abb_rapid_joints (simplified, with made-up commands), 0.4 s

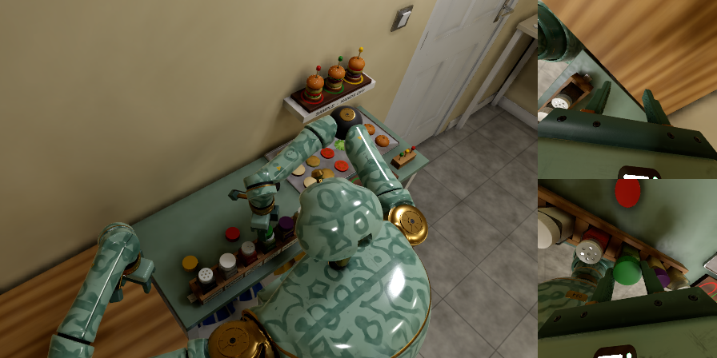R joints 113 20 -108 118 -104 93 -156, 347 -66 121, -10 -10 -99, 66 -75 0, 45. L joints 80 69 -65 123 134 -126 -136, 397 315 156, 0 0 -100, 80 60 0, 56. Torso joints 320. Base. Camera -86 384 1144, 44 -44 -78, -62 -78 9
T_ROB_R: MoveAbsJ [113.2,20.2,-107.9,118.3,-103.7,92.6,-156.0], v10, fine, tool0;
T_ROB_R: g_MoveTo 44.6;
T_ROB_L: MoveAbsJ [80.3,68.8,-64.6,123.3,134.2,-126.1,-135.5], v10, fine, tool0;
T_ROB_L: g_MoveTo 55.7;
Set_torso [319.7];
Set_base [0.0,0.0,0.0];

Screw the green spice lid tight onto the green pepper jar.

T_ROB_R: MoveAbsJ [111.2,23.7,-106.8,122.2,-106.6,91.4,-136.5], v40, fine, tool0;
T_ROB_R: g_MoveTo 36.6;
Set_base [0.1,0.1,0.0];
